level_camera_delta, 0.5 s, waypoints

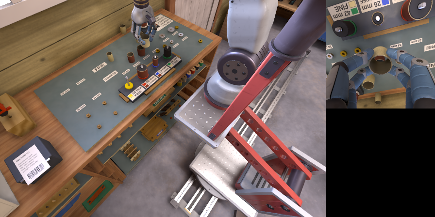R -84 470 655, -1 100 0, -81 -1 -58, 21, tips 19 -19 146, 18 18 146, -18 19 146, -18 -19 146. Base. Camera 1444, 1 87 49, 100 -1 0

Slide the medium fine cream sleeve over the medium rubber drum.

R608497507500476499485t499511496i500483494m500483494r500518494 B500500500
